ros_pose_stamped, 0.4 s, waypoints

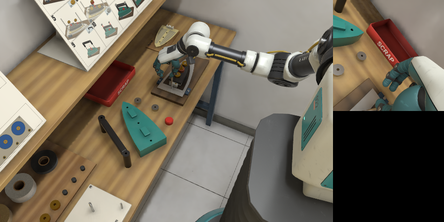R 481 -430 117, 1 -4 -100, 99 17 0, 24, tips 21 32 122, 23 71 124, 6 71 124, -10 40 65, -21 39 58. Base. Camera 246 435 1035, 16 -59 -79, -96 -27 1
pose: {position: {x: 0.4811, y: -0.4297, z: 0.1170}, orientation: {x: 0.644, y: 0.765, z: -0.012, w: 0.016}}
gripper: {position: 0.0240}
thumb: {thumb_x: 0.0210, thumb_y: 0.0319, thumb_z: 0.1218}
index: {index_x: 0.0228, index_y: 0.0712, index_z: 0.1245}
middle: {middle_x: 0.0060, middle_y: 0.0706, middle_z: 0.1238}
ring: {ring_x: -0.0099, ring_y: 0.0403, ring_z: 0.0648}
little: {little_x: -0.0211, little_y: 0.0394, little_z: 0.0583}
base: {forward: 0.0000, left: 0.0000, turn_left: 0.000}

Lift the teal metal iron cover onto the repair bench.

pose: {position: {x: 0.4503, y: -0.5176, z: 0.0920}, orientation: {x: 0.750, y: 0.661, z: -0.003, w: 0.003}}
gripper: {position: 0.0409}
thumb: {thumb_x: 0.0142, thumb_y: 0.0191, thumb_z: 0.1245}
index: {index_x: 0.0238, index_y: 0.0742, index_z: 0.1255}
middle: {middle_x: 0.0060, middle_y: 0.0746, middle_z: 0.1258}
ring: {ring_x: -0.0099, ring_y: 0.0403, ring_z: 0.0658}
little: {little_x: -0.0211, little_y: 0.0393, little_z: 0.0593}
base: {forward: 0.0000, left: -0.0001, turn_left: 0.000}
